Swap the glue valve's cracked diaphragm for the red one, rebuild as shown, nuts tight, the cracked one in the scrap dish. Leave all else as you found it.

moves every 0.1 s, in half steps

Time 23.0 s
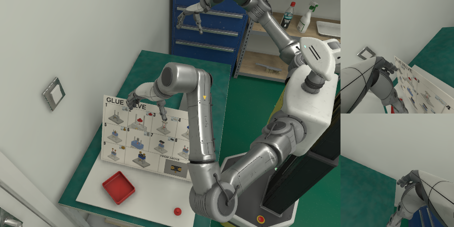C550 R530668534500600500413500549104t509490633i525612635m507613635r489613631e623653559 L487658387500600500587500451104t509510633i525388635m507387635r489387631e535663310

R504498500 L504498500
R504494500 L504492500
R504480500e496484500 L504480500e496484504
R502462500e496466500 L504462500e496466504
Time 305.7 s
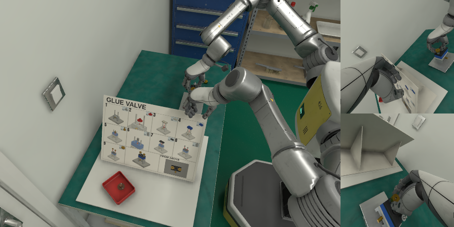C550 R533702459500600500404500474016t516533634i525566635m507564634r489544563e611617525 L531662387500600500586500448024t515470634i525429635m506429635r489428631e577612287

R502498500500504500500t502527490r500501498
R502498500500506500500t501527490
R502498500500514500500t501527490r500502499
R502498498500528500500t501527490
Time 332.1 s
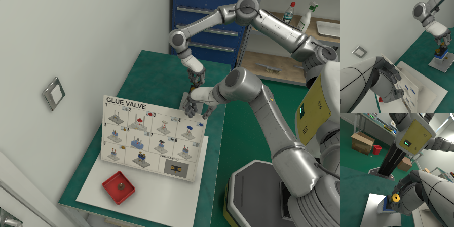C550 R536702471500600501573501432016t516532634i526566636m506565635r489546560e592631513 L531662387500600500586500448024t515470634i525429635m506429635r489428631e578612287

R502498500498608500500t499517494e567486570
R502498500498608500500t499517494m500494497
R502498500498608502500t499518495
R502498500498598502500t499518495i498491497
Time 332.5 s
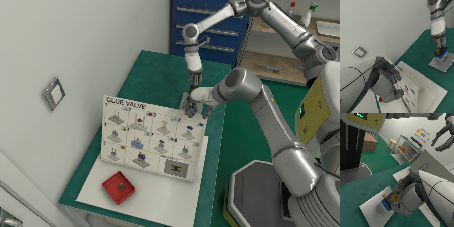C550 R536702471500600501505501400017t516532634i526565635m506564635r489546560e607626527 L531662387500600500586500448024t515470634i525429635m506429635r489428631e578612287

R502498500496562503500t499518495
Rt499518495
Rt499518495
Rt499518495m501494498
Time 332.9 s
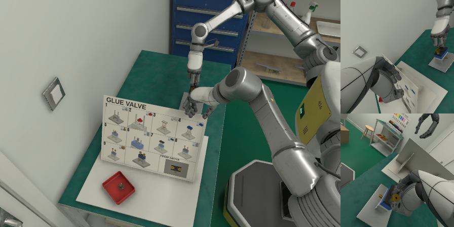C550 R536702471500600500478499403017t515532634i526565635m506565635r489546560e613624531 L531662387500600500586500448024t515470634i525429635m506429635r489428631e577612287

Rt499513497i499494498m500496499
Rt500504499i500498499m500499499
R502498498502492500500t500499500i500501500m499500500
R502498498502484500500
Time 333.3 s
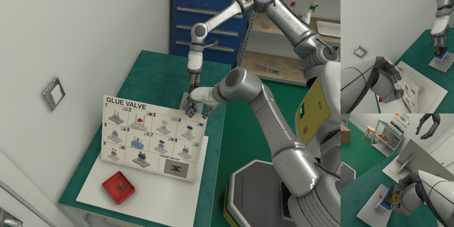C550 R536702471500600500481500402020t515530634i527566636m506566635r489546560e612624530 L531662387500600500586500448024t515470634i525429635m506429635r489428631e577612287

R502498498500468500500t500499500i499501500m500501500
R502500500500438500500
R502500500500408500500t500498500i500503500m500504500e426528450
R500500500502392500500t499494500i500509500m500508500r500499504
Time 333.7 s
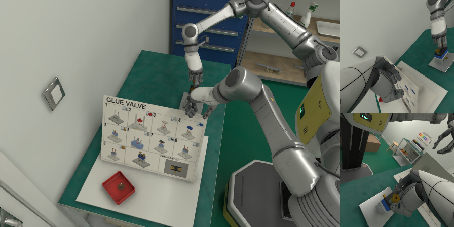C550 R536702472499600499530500405024t515529634i526569636m506568635r489546560e604628526 L531662387500600499586500448024t515470634i525429635m506429635r489428631e578612287

R502498498502390500500t499496500i500509499r500499506
R504498497502390500500t500498500m501505500r500499506
R504498499502390500500t500501500i500501500r500499506
R502498500504390497500r500499505e443502414
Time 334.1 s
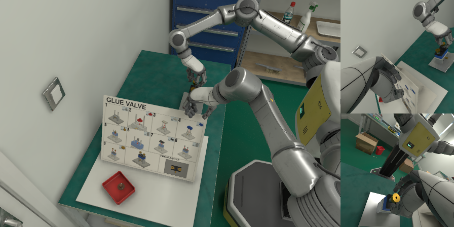C550 R536702472499600498588501453034t514526634i526576635m507575635r489545568e590632512 L531662387500600500586500448024t515470634i525429635m506429635r489428631e577612287

R502498500504390499500t500501500r500499504
R504496497504388499500
R504496499504388499500
R502496502504390499500
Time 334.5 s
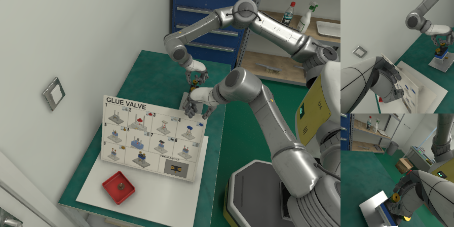C550 R536702471500600499596501529032t515526634i526575635m507575635r489544571e584629499 L531662386500600500586500448024t515470634i525429635m506429635r489428631e578612287

R502498502504390499500e498460464
R502496502504390501500
R504496499502390502500
R504496501502390502500
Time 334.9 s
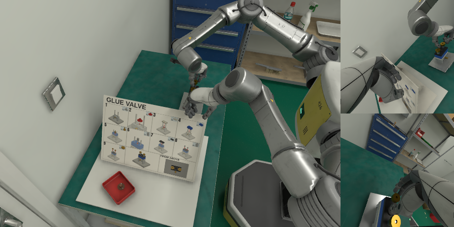C550 R536702471500600499548501588032t515526634i526575635m507575635r489544571e586620496 L531662386500600500586500448024t515470634i525429635m506429635r489428631e578612287

R503496504502390500500e531456517
R502496502502390500500
R502496502500390500500
R502498502500390502500
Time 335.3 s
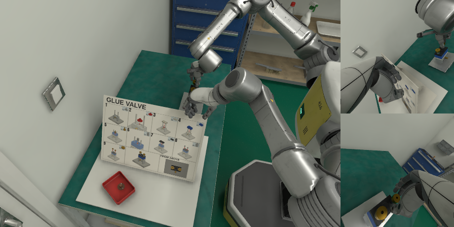C550 R536701471501600500471500596032t515526634i526575635m507575635r489544571e594612502 L531662386500600500586500448024t515470634i525429635m506429635r489428631e578612287

R502498502500390502500e558484565
R504498501500390502500
R504496501498390500500
R505496503498390500500e573518585
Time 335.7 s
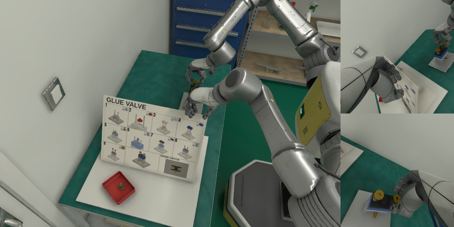C550 R536701471501600501412501548032t515526634i526575635m507575635r489544571e606610517 L531662386500600500586500448024t515470634i525429635m506429635r489428631e578612287

R505498503498392500500
R504498501498400502500
R502498502496408501500
R500496502496434503500
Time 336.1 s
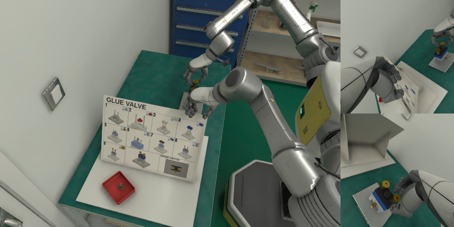C550 R537701471501600502402501481032t515526634i526575635m507575635r489544571e618616530 L531662387500600500586500448024t515470634i525429635m506429635r489428631e578612287

R499496504496468503500
hold
hold
hold
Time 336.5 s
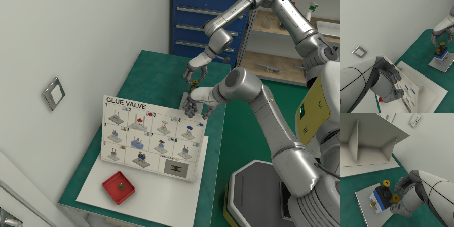C550 R537701472500600500404500473032t515526634i526575635m507575635r489544571e620619534 L531662387500600500586500448024t515470634i525429635m506429635r489428631e577612287

hold
Rt500502500i500498500m500498500
Rt501505500i500495500m500495500
Rt501505500
Rt501505500i500495500m500495500
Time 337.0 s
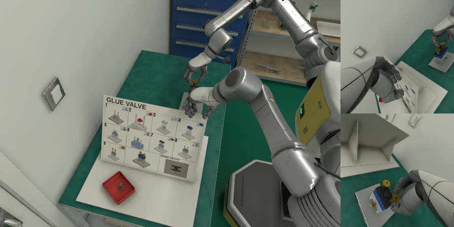C550 R536701472500600500404500474023t515531634i526571635m507570635r489544571e621619534 L531662387500600500586500448024t515470634i525429635m506429635r489428631e577612287

R502500498500502500500t501504500i500495500m500495500
R502500500500504500500t500501500i500495500m500495500
R502498500500508500500t500499500i499494500m500495500
R502498500500516500500t501505499i499498499m500499499e489484486
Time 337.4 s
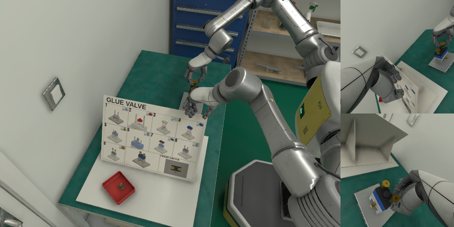C550 R536701472500600500403500478020t515530635i526567636m507566636r489544571e620619533 L531662387500600500586500448024t515470634i525429635m506429635r489428631e578612287

R504500499500532500500t501513497i499495498m500496498r500500498
R504500499500562500500t502521494i498493497m500494496r500500497e468476465
R504498497500590500500t502520494i498491497m499492497r500500497
R502498498502604502500t502518494i498489496m499491496r500500497
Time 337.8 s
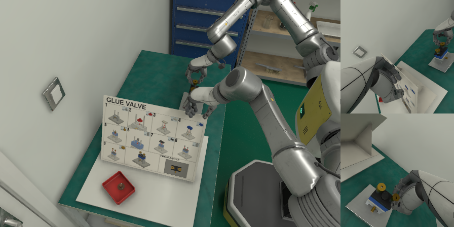C550 R537701472500600499403501526017t516534634i526568636m506566635r489544568e615614527 L531662387500600499586500448024t515470634i525429635m506429635r489428631e577612287

R499498496502610500500t501518495r500500497
R500498498502610500500t501518494m500492497r500500497e420486412
R502498498502610500500t501519494i498490497r500501497
R502496498504610499500t501519494r500501497
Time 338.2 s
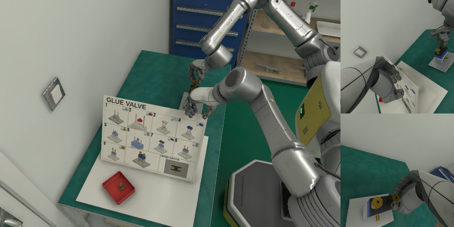C550 R537701472499600499449501586016t516533634i526567635m506565635r489544564e601610511 L531662387500600500586500448024t515470634i525429635m506429635r489428631e577612287

R502498498502610498500t501519494r500501497
R500498498502610498500t501519494r500501497e442528435
R500498498502610500500t501519494
R502498500502610500500t501519494r500501499
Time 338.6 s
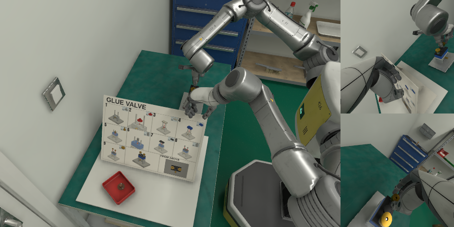C550 R537701471499600500524500597017t516534634i526567635m506566635r489546561e590615499 L531662387500600500586500448024t515470634i525429635m506429635r489428631e578612287

R502498500500610500500t501519494
R502498500498610500500t501518494e471544483
R502498500498608500500t501518494
R502498500498610500500t501518494e482542503
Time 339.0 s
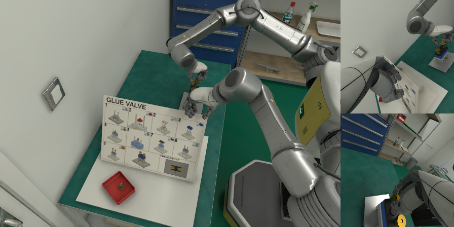C550 R536702471499600500585500552016t516534634i526568636m507566635r489546561e584624496 L531662387500600500586500448024t515470634i525429635m506429635r489428631e578612287

R502498500498610500500t501518494
R502498500498608500500t500518494
R502498500498608500500t500518494
R502498500498608500500t500518494
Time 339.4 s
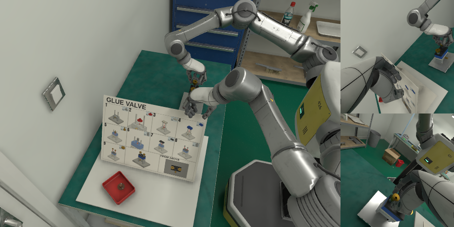C550 R536702471500600501597501477016t516534634i526567636m507565635r489546561e585630503 L531662387500600500586500448024t515470634i525429635m506429635r489428631e578612287

R504498499498608500500t500518494e535514563
R504498499498610500500t500518494
R504498499498610502500t500519494m500493497
R504498499496608503500t500519494e567484572
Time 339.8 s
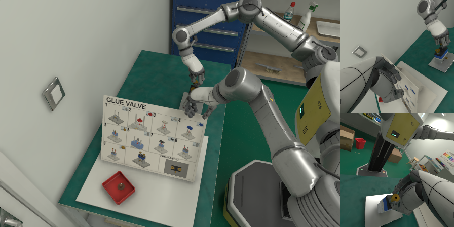C550 R536702471500600501553501415016t516533634i526567635m507565635r489546561e595631517 L531662387500600500586500448024t515470634i525429635m506429635r489428631e578612287

R504498499496608503500t500519494
R504498499498608502500t500519494i499491497
R504498497498602502500t500519494
R504498497496566503500t500519494
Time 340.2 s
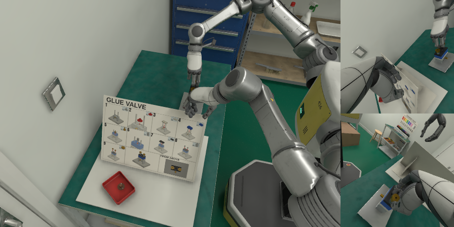C550 R536702472500600501483501402016t516533634i526566635m507565635r489546561e610625529 L531662387500600500586500448024t515470634i525429635m506429635r489428631e578612287

Rt500519494
Rt500519494
R503498495500498500500t500519494
Rt500519494
Rt500519494
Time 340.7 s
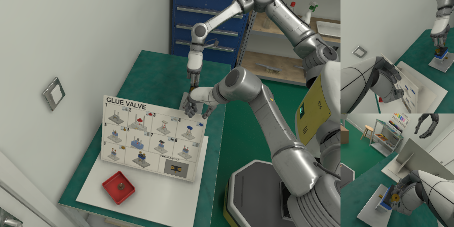C550 R536702472500600499477500403016t516533634i526566635m507565635r489546561e613624530 L531662387500600499586500448024t515470634i525429635m506429635r489428631e577612287

R502498498500500500500t500519494
Rt500519494
R504498497t500520494
Rt500520494
R502498498500500500500t500520494
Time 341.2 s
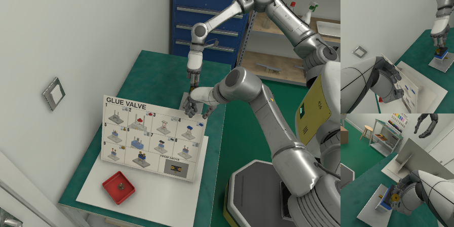C550 R536702472501600499477499403016t516533634i526566635m507565635r489546561e613624531 L531662387500600500586500448024t515470634i525429635m506429635r489428631e578612287

Rt500519494
Rt500520494
Rt500520494
Rt500519494m499494498
R504498497500496502500t500509498i499496499m500497499
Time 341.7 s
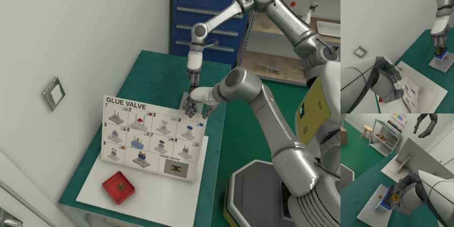C550 R536702472501600499476499403016t516533634i526566635m507565635r489546561e613624531 L531662387500600500586500448024t515470634i525429635m506429635r489428631e578612287

R503498495502492502500t500499500i500501500m501500500
R503498495502486502500m500501500
R504498497502478502500i500501500
R504500499500452502500t500501500i500501500m500501500
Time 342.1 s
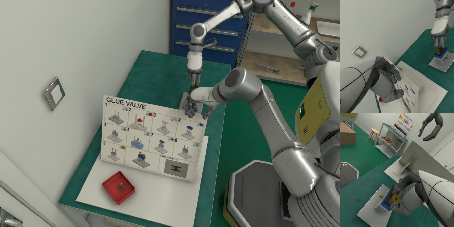C550 R536701471500600500489500401020t515530635i526568635m507566635r489546561e611625530 L531662387500600500586500448024t515470634i525429635m506429635r489428631e578612287

R502500500500420500500t500500499i500502500m500502500
R502500498500398500500t499496500i500505500m500507500r500500501
R502500498502390500500t499494499i500506500m500510499r500498505
R502500498502390500500m500507500r500499506e417518417
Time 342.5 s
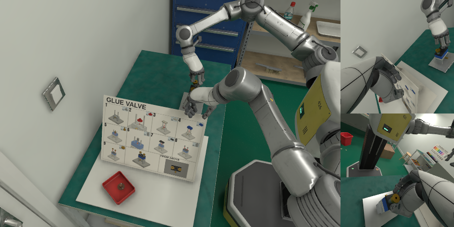C550 R536702471499600499556500417031t515526634i526573635m507574635r489545564e599631521 L531662387500600499586500448024t515470634i525429635m506429635r489428631e577612287

R502498498504390499500t500499500i499503500m500503500r500499506
R504496497504388499500r500499506
R504498499504388499500
R502498500504390499500t500501500r500499503
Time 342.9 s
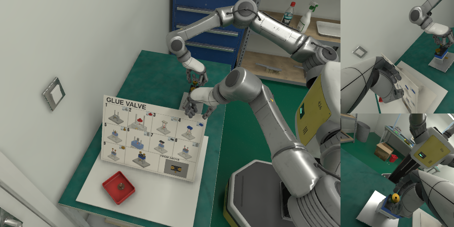C550 R536702471499600499598501481033t514526634i525575635m507575635r489544570e587632506 L531662387500600500586500448024t515470634i525429635m506429635r489428631e578612287

R502498500504390499500
R502498500504390499500e482470444
R502498502504390499500
R504498501504390499500
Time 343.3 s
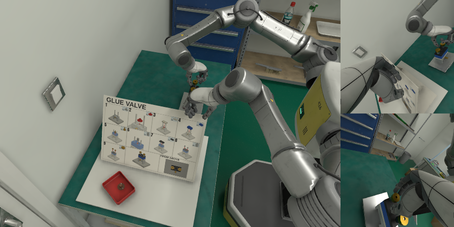C550 R536702471500600499584501555033t515526634i525575635m507575635r489543571e584626497 L531662386500600500586500448024t515470634i525429635m506429635r489428631e578612287

R504498501502388502500
R502496502502388502500e520452499
R502496502502390502500
R502496502502390500500
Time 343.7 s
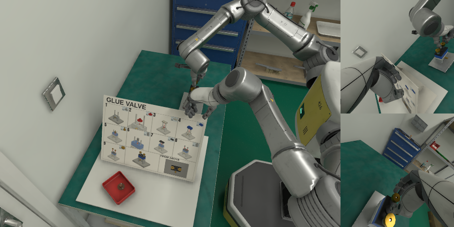C550 R536702471500600499520501598033t515526634i525575635m507575635r489543571e588616497 L531662386500600500586500448024t515470634i525429635m506429635r489428631e578612287

R503498504502390500500
R503498504500390502500
R502498502500390502500e555478560
R502496502500390502500
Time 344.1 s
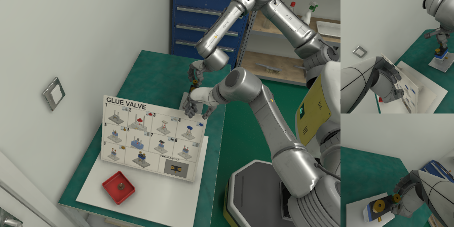C550 R536702471500600500445500584033t515526634i525575635m507575635r489543571e598611507 L531662387500600500586500448024t515470634i525429635m506429635r489428631e578612287

R504496501500390500500
R504498501498390500500e571512583
R504500501498390500500
R502498502498394502500
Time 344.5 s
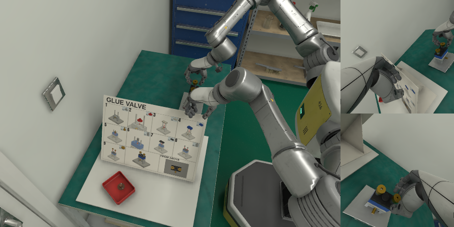C550 R537702471501600501402501521033t515526634i525575635m507575635r489543571e611612523 L531662387500600500586500448024t515470634i525429635m506429635r489428631e578612287

R502498502498402502500
R503498504496418503500
R501498504496450503500
hold
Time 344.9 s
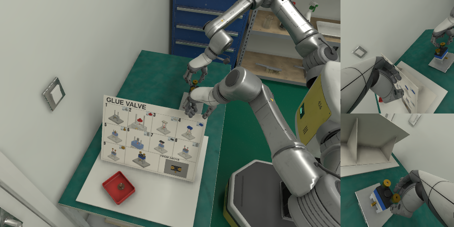C550 R537702472500600501404500473033t515526634i525575635m507575635r489543571e620619533 L531662387500600500586500448024t515470634i525429635m506429635r489428631e578612287

hold
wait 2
R502498500
hold
hold
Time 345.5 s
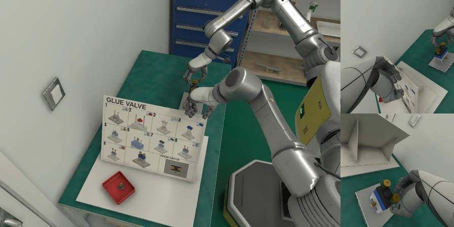C550 R537702472500600500404500474033t515526634i525575635m507575635r489543571e620620534 L531662387500600500586500448024t515470634i525429635m506429635r489428631e577612287

R504498499t500502500i500498500m500499500
Rt501505500i500495500m500496500
hold
Rt501504500i500495500m500496500e495496495
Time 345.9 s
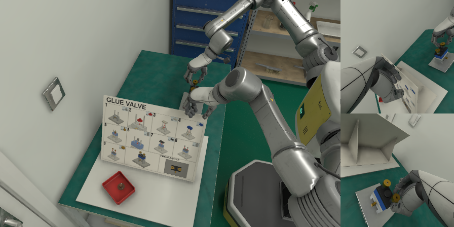C550 R537702472499600500404500474024t515530634i525570635m507572635r489543571e621620534 L531662387500600500586500448024t515470634i525429635m506429635r489428631e578612287

R502500500500502500500t501504500i500495500m500496500
R502498500500504500500i500495500m500496500
R502500500500508500500t500499500i500495500m500496500
R502500500500516500500i500500499m500495500
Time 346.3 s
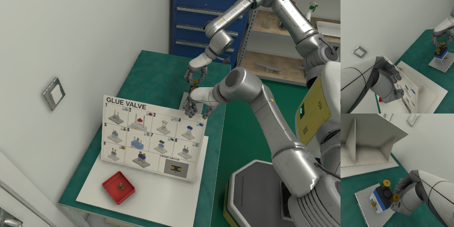C550 R537702471500600500403499478020t515531634i526567636m507568635r489543571e620619533 L531662387500600500586500448024t515470634i525429635m506429635r489428631e578612287

R502500500500532500500t501506498i500497499m500499499
R504498499500562498500t501514497i499494498m500496498r500500497e466480465
R504498497502590500500t502520494i498490497m499493496
R500496498502604500500t501517495m499491496r500500497
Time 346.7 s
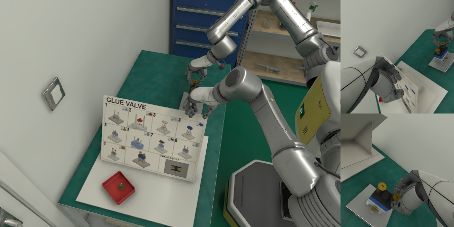C550 R537702471500600499403500525017t516534634i526567635m506568635r489543569e615614527 L531662387500600499586500448024t515470634i525429635m506429635r489428631e577612287

R500498498502608502500t501516495i498489497r500500497
R500498500502610500500t501516495m500492497r500500497e420488412
R500496500502610500500t501517495r500500497
R500498500504610499500t501517495m500494498r500501497
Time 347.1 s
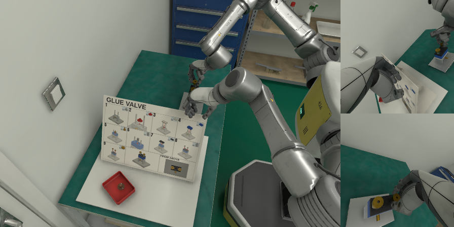C550 R536702472499600499449501586016t516533634i526565635m506566634r489543565e601611512 L531662387500600500586500448024t515470634i525429635m506429635r489428631e577612287

R500498500504610499500t501518495i498491497r500501497
R500498500502610498500t501518494r500501497e442528437
R500498502500610498500t501518495
R502498502500610500500t501518494r500501498
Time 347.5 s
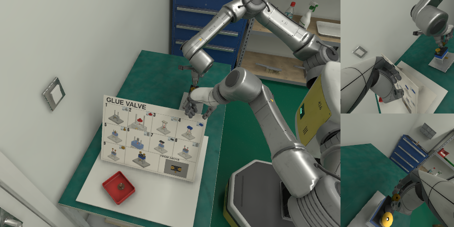C550 R536702472500600500524500597016t516534634i526565635m506567635r489545562e590616499 L531662386500600500586500448024t515470634i525429635m506429635r489428631e577612287

R502498502500610500500t501518494
R502498502500610500500t500518494r500502499e470540477
R502498502500610498500t500517494
R502498502500608500500t500517494i498490496
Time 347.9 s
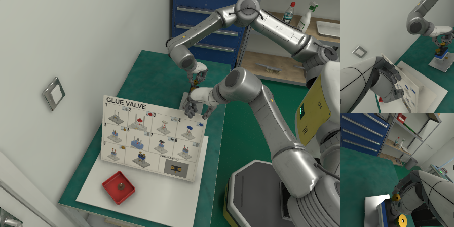C550 R536702472500600501585500552016t516534634i526566636m506567635r489547560e584624496 L531662386500600500586500448024t515470634i525429635m506429635r489428631e578612287

R503498504498610500500t500517494
R505498503498610500500t500517494e504540536
R504498501498610500500t500517495
R504498501498610500500t500517495m501494498
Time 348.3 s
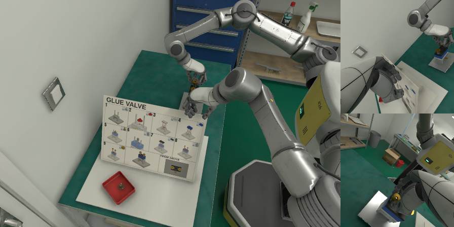C550 R536702472500600501597500477016t516534634i526566635m506567635r489547560e585631503 L531662387500600500586500448024t515470634i525429635m506429635r489428631e578612287

R504498501496610503500t500517495e538512567
R504498501496610503500t500518495
R504498501496610501500t500518495
R504498501496610501500t500518494
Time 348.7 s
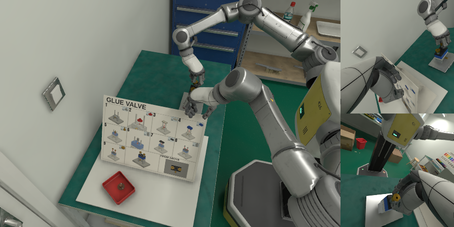C550 R537702472500600501554501416016t516533634i526565635m507567635r489547560e595632517 L531662387500600500586500448024t515470634i525429635m506429635r489428631e578612287

R504498499498610500500t500518494e575480568
R504498499498612502500t500518494
R504498499496604503500t500518494
R504498499496566503500t500518494
